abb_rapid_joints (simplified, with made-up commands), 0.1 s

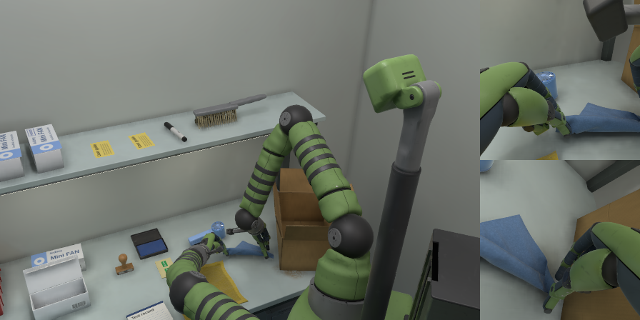R joints 42 45 13 125 -105 64 138, 367 -511 27, -35 -2 -93, 18 -98 -5, 14, tips 16 19 147, 15 64 144, 6 33 79. L joints -21 103 32 52 -135 -17 97, 508 -450 27, -36 -52 -78, -51 81 -30, 0, tips 16 -39 145, 14 -53 145, 7 -33 71. Torso joints 533. Camera 14 813 1283, 28 -80 -53, -94 -34 1
T_ROB_R: MoveAbsJ [42.3,44.6,12.5,125.5,-105.2,63.7,138.2], v10, fine, tool0;
T_ROB_R: g_MoveTo 14.0;
T_ROB_R: Set_thumb [16.0,19.4,146.6];
T_ROB_R: Set_index [14.8,63.8,143.7];
T_ROB_R: Set_middle [5.8,33.1,79.4];
T_ROB_L: MoveAbsJ [-21.1,102.6,31.7,52.4,-134.9,-17.1,96.7], v10, fine, tool0;
T_ROB_L: g_MoveTo 0.0;
T_ROB_L: Set_thumb [15.9,-38.9,145.3];
T_ROB_L: Set_index [14.2,-53.4,144.9];
T_ROB_L: Set_middle [6.8,-32.6,71.5];
Set_torso [532.6];

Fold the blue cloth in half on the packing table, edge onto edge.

T_ROB_R: MoveAbsJ [42.5,41.4,14.1,124.5,-100.8,62.4,138.3], v150, fine, tool0;
T_ROB_R: g_MoveTo 12.3;
T_ROB_R: Set_thumb [14.9,18.6,146.0];
T_ROB_R: Set_index [14.7,63.6,143.7];
T_ROB_R: Set_middle [5.9,33.5,81.4];
T_ROB_L: Set_thumb [15.4,-49.6,144.2];
T_ROB_L: Set_index [16.0,-40.8,140.0];
T_ROB_L: Set_middle [6.7,-32.6,68.8];
